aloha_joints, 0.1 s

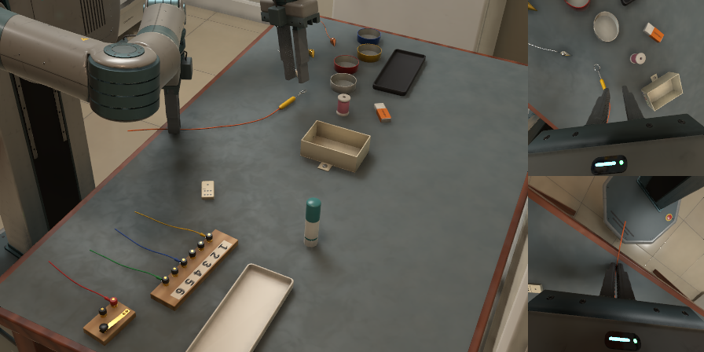R joints 93 1 -100 130 86 -81 92, 318 63 792, 0 0 -100, -60 80 0, 5. L joints 106 65 -104 138 83 -78 153, 472 293 864, 23 -7 -97, 96 -16 24, 30. Torso joints 577. Camera 1187 -805 1653, -45 63 -63, 80 60 1
[1.848, 1.142, -1.817, 2.407, 1.444, -1.355, 2.675, 0.23, 1.617, 0.024, -1.738, 2.275, 1.494, -1.415, 1.612, 0.04, 0.577]

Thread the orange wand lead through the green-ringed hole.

[1.848, 1.142, -1.817, 2.406, 1.444, -1.356, 2.674, 0.23, 1.614, 0.024, -1.741, 2.274, 1.493, -1.414, 1.611, 0.04, 0.577]
